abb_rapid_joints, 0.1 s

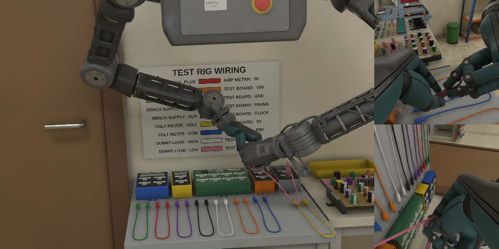R joints -39 44 -56 115 -106 -29 36, 135 -72 144, 86 -1 -51, 0 100 -1, 0, tips 15 37 125, 16 53 126, 7 44 66, -10 41 59. L joints 43 25 -101 100 81 -39 -16, 163 -72 138, -50 0 -86, -1 100 0, 1, tips 14 -36 125, 15 -61 127, 7 -44 63, -10 -42 56. Torso joints 589. Base. Camera -1296 153 610, 97 -3 -23, -4 -100 -4
T_ROB_R: MoveAbsJ [-38.7,44.1,-56.0,114.9,-106.4,-28.7,36.1], vmax, fine, tool0;
T_ROB_R: g_MoveTo 0.0;
T_ROB_R: Set_thumb [15.0,36.7,124.7];
T_ROB_R: Set_index [16.3,53.1,126.1];
T_ROB_R: Set_middle [6.7,44.4,66.0];
T_ROB_R: Set_ring [-10.1,41.5,58.5];
T_ROB_L: MoveAbsJ [42.5,25.1,-101.1,99.9,81.1,-39.0,-16.4], vmax, fine, tool0;
T_ROB_L: g_MoveTo 1.3;
T_ROB_L: Set_thumb [14.2,-36.3,125.2];
T_ROB_L: Set_index [15.3,-61.1,126.9];
T_ROB_L: Set_middle [6.7,-44.1,63.2];
T_ROB_L: Set_ring [-9.9,-41.8,55.8];
Set_torso [589.2];
Set_base [0.0,0.0,0.0];

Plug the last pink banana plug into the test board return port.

T_ROB_R: g_MoveTo 0.5;
T_ROB_R: Set_thumb [16.0,46.8,121.6];
T_ROB_R: Set_index [18.3,43.3,122.1];
T_ROB_R: Set_middle [6.7,44.9,64.5];
T_ROB_R: Set_ring [-10.1,42.5,57.6];
T_ROB_L: g_MoveTo 9.9;
T_ROB_L: Set_thumb [15.2,-29.3,125.2];
T_ROB_L: Set_index [15.3,-66.1,125.9];
T_ROB_L: Set_middle [6.7,-45.0,67.2];
T_ROB_L: Set_ring [-9.9,-40.8,59.8];
